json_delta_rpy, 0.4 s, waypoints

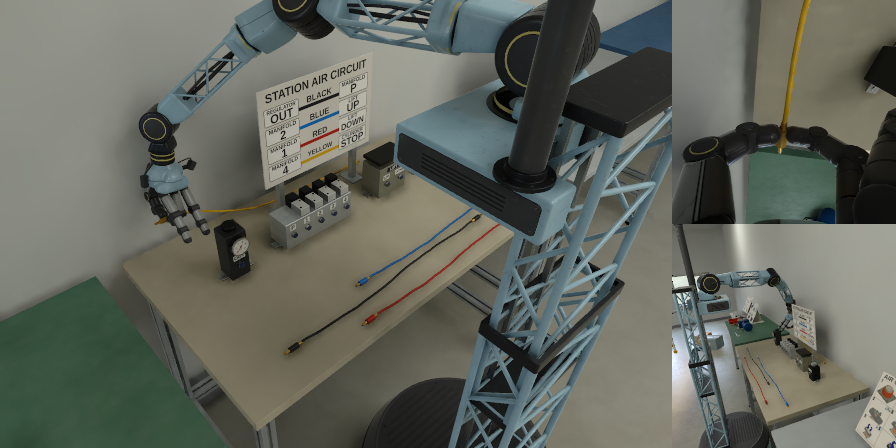R 772 458 119, -4 17 -98, -98 -18 1, 5, tips 0 -16 157, 30 124 157, 0 12 159, -30 127 155. Base. Camera -371 828 1008, 59 -50 -63, -65 -76 0

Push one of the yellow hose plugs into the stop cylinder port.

{"arm": {"position": {"x": -6.8, "y": 42.6, "z": 143.8}, "rotation": {"roll": -0.3, "pitch": 0.2, "yaw": -17.0}, "grip": 0.00, "thumb": {"thumb_x": 0.0, "thumb_y": 16.2, "thumb_z": -10.4}, "index": {"index_x": 0.0, "index_y": 1.4, "index_z": -1.2}, "middle": {"middle_x": 0.0, "middle_y": -25.2, "middle_z": -16.9}, "ring": {"ring_x": 0.0, "ring_y": 0.5, "ring_z": -0.1}}}
